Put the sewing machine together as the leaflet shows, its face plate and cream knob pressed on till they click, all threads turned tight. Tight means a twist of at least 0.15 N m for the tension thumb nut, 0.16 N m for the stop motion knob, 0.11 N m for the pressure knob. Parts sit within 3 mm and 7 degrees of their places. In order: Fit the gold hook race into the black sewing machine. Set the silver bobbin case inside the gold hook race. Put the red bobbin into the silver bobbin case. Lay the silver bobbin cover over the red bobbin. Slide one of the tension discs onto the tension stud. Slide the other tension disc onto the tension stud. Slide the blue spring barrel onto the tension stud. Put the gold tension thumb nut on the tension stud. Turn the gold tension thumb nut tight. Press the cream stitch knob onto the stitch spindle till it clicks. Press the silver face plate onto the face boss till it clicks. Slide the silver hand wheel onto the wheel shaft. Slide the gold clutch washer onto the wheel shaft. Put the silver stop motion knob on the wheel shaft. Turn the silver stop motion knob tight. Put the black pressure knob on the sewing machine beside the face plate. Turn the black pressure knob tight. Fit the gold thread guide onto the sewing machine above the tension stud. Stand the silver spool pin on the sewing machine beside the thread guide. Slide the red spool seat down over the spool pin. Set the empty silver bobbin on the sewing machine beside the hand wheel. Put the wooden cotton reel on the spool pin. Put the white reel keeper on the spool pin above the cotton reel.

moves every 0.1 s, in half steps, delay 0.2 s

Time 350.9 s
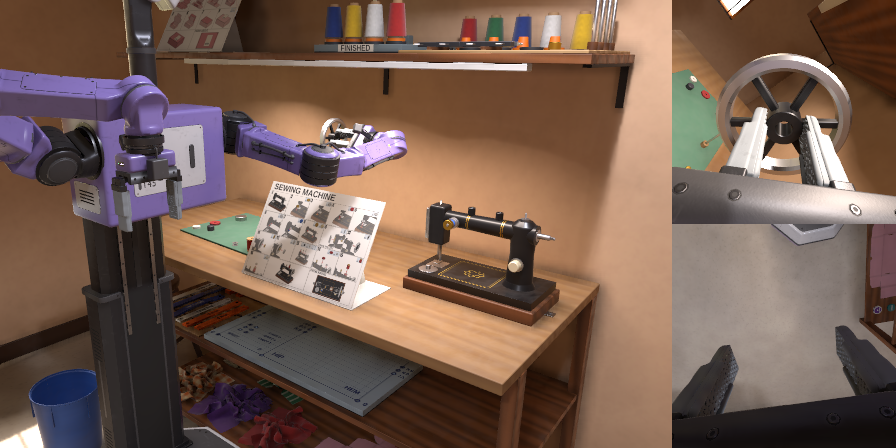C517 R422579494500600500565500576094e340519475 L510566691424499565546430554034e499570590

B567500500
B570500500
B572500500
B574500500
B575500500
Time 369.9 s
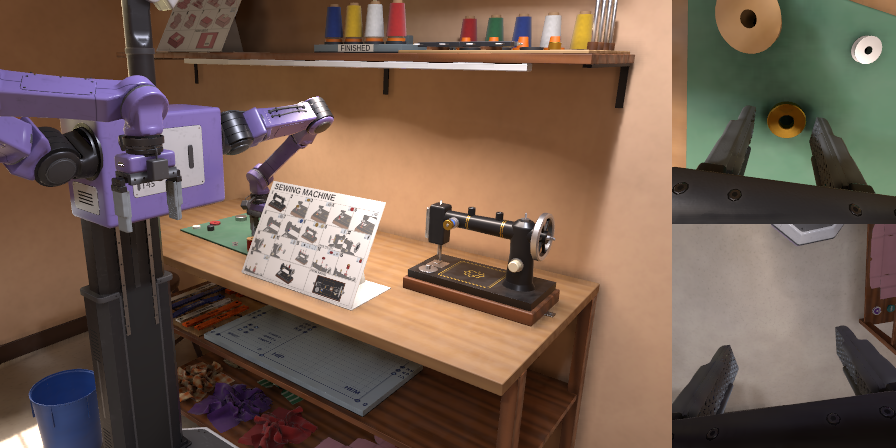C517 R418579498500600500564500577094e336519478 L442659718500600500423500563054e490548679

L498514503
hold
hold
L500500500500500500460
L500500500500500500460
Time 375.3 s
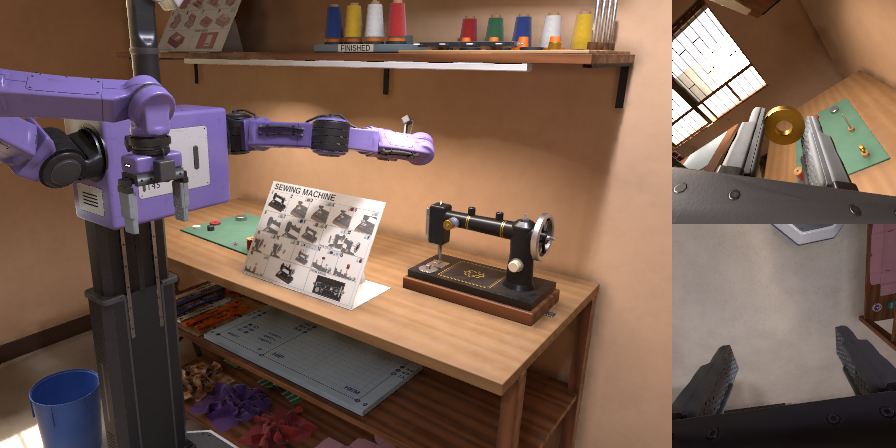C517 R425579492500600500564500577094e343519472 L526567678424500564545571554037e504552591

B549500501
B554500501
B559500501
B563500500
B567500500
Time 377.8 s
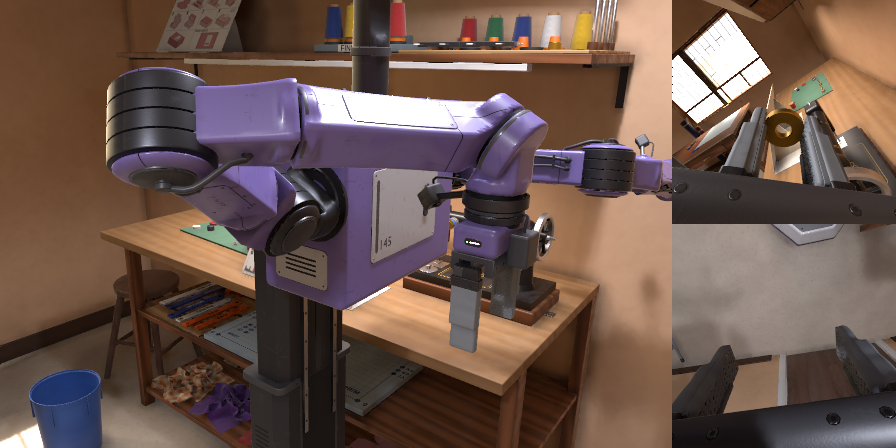C517 R546579391500600500564500577094e464519371 L647567578423500564545571554034e624552491

B508500500
hold
hold
hold
hold
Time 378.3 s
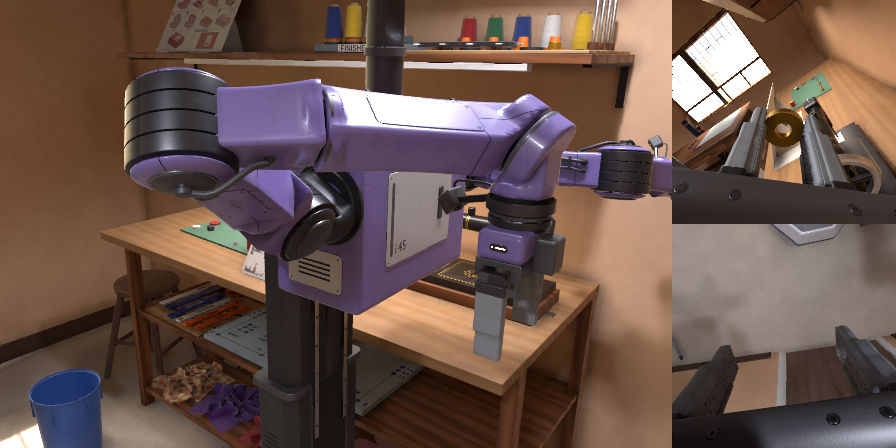C517 R549579389500600500564500577094e467519369 L649567576423500564545571554034e628552488

hold
L501514498
L498530499
L497560498
L497588498
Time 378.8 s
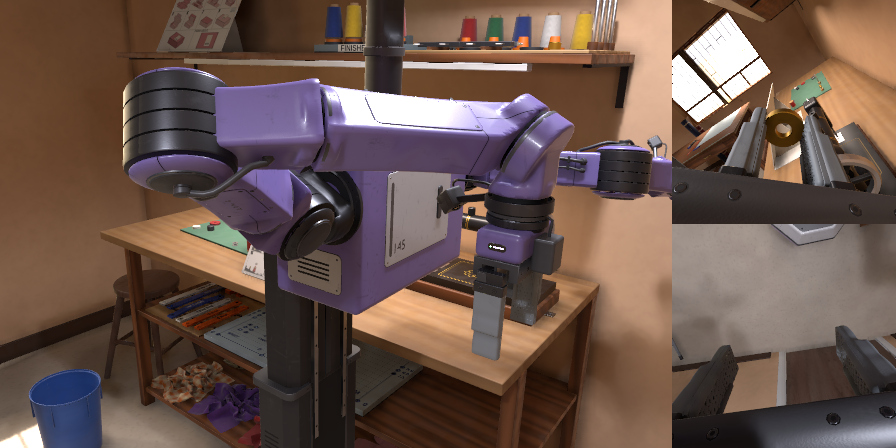C517 R549579389500600500564500577094e467519369 L649569576423500564545571554034e628552489

L496612495e506554512
L496626495e505566516
L496634495e502570520
L494636495e503570525
L490630500e500564526
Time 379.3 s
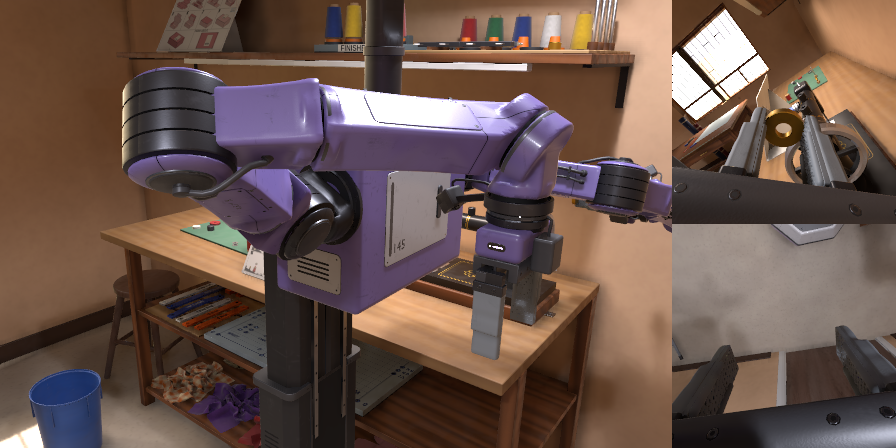C517 R549579389500600500564500577094e467519369 L649589575423499564545571554034e628562491

L488616503e499556524
L481590511501502498500e498546519
L478562518e494536511
L478534518e495522504
L481516518498502499500
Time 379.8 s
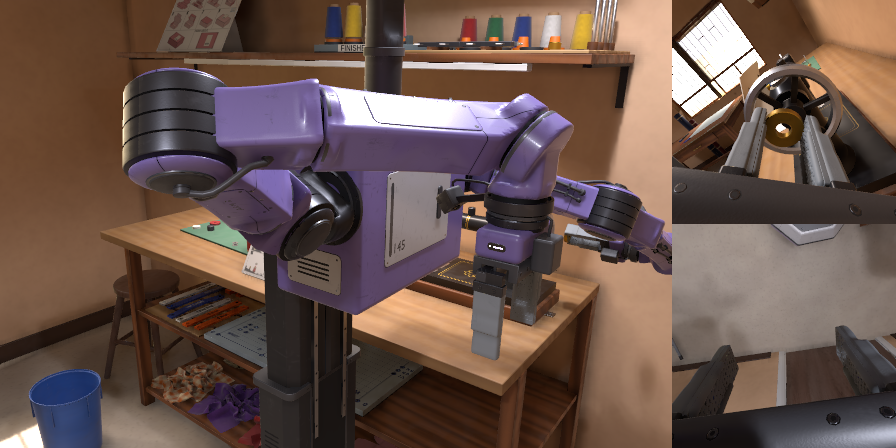C517 R549579389500600500564500577094e467519369 L646611576424499565545571554034e628573495

hold
L494500505
hold
hold
hold
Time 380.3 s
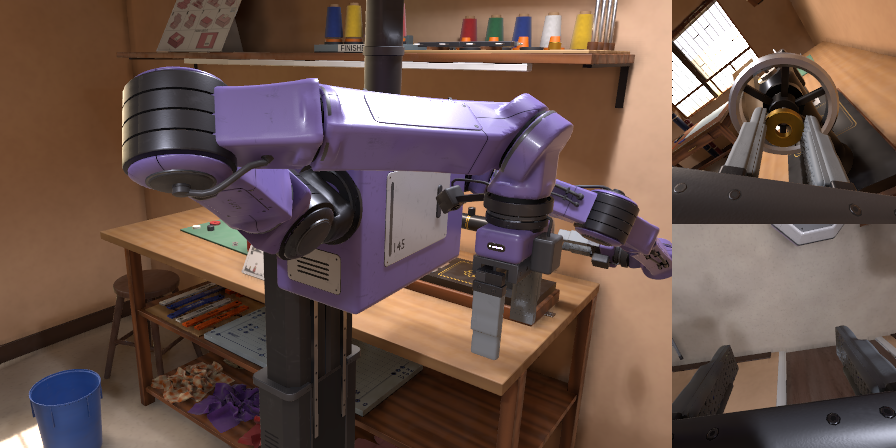C517 R549579389500600500564500577094e467519369 L644612578424500565546571554034e628575495

hold
L498500503
L494502505
L492502507
L491500508
L492500507
L492500507
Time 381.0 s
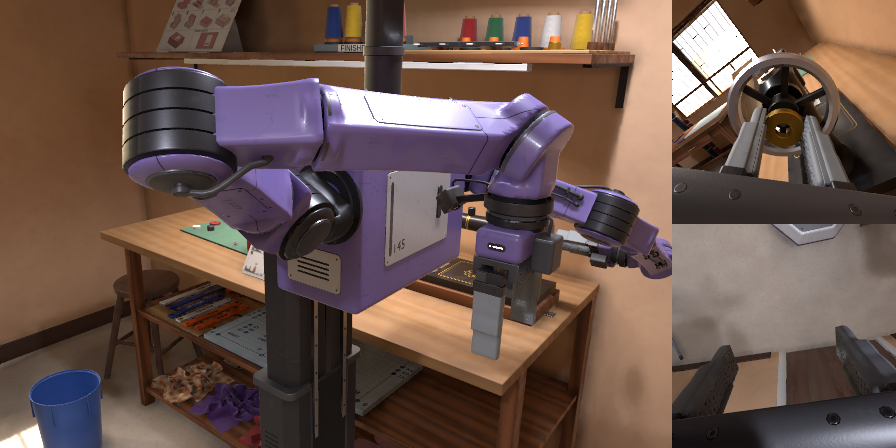C517 R549579389500600500564500577094e467519369 L643613579424500565546571554034e628575495

L492500507
L491498508
L489498507
L488498509500498500500
L488500509
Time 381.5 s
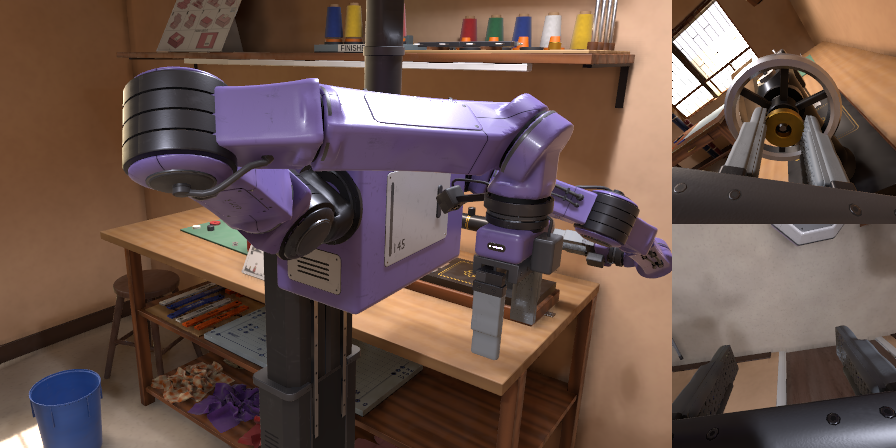C517 R549579389500600500564500577094e467519369 L642613580424500565546571554034e627575494

L487500510
L487500510
L488500509
hold
hold
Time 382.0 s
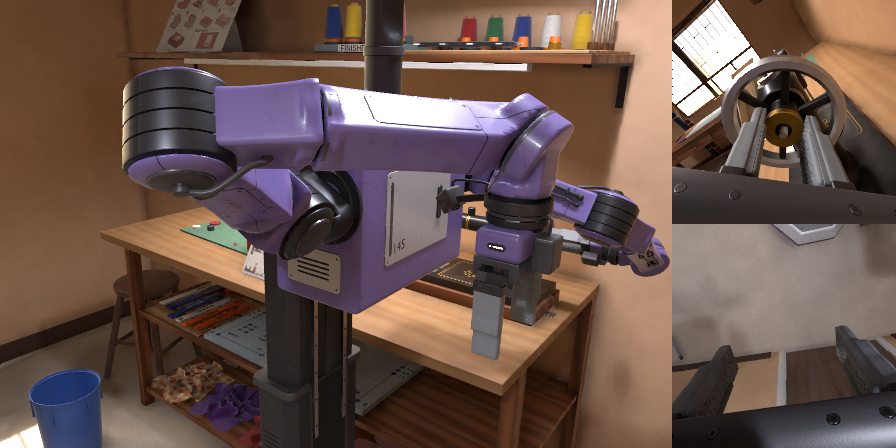C517 R549579389500600500564500577094e467519369 L639613582424500564546571554034e627575494

hold
L499500502500500500516
hold
hold
hold
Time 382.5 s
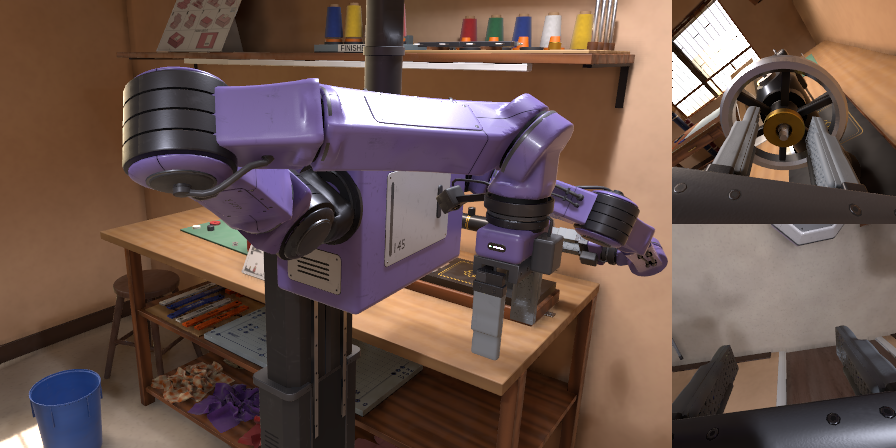C517 R549579389500600500564500577094e467519369 L639613583424500565546571554050e627575494

L501500498
L508500493
L517498485
L533496477498500499500
L552490475495502496504
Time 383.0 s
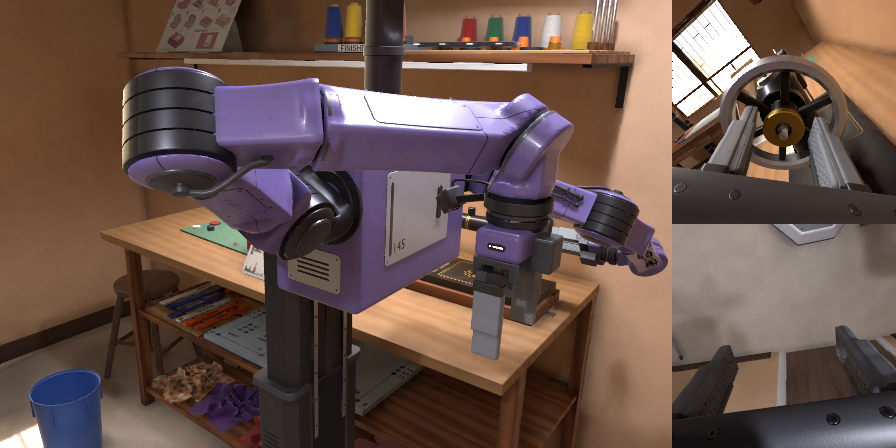C517 R549579389500600500564500577094e467519369 L640613582424500564546571554050e628575494

L576472490486502492500e521468529
L593454514474504485506e533450549
L603440547464502477500e541432577
L598440576458498470500e540424605
L558460601457486464500
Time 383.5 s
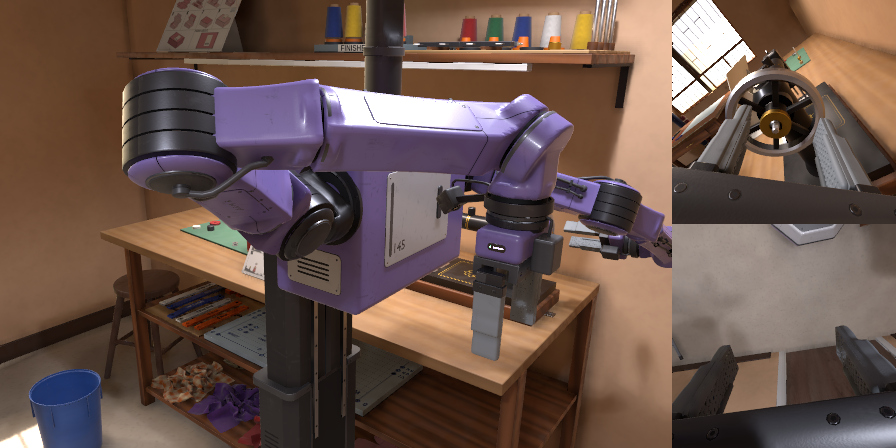C517 R549579389500600500564500577094e467519369 L654607581425512565551573545060e632568501

L510482621461474459500
L459508635467462457500
L425524639472454455500
L402536639474450452500e491462632
L393540635478448450500e479464631
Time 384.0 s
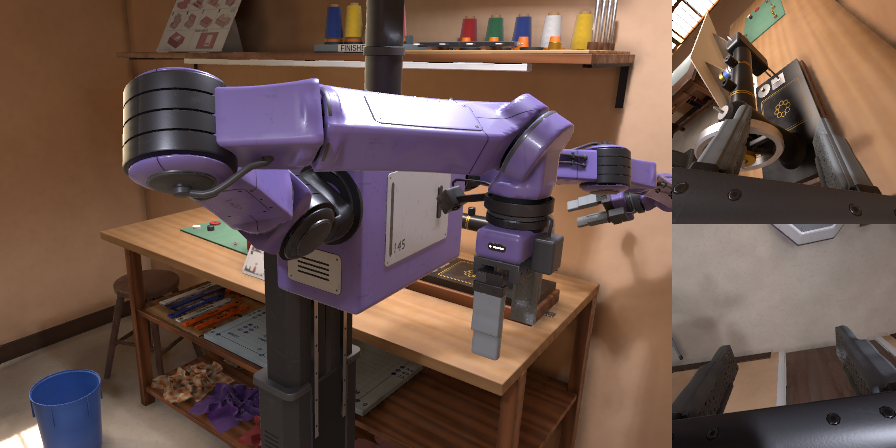C517 R549579389500600500564500577094e467519369 L655604606423549541563567539060e637555526

L385544629482446448500e470472626
L382544623485446448500
L376546617489446449500
L372546613494448449500
L365548605499448449500
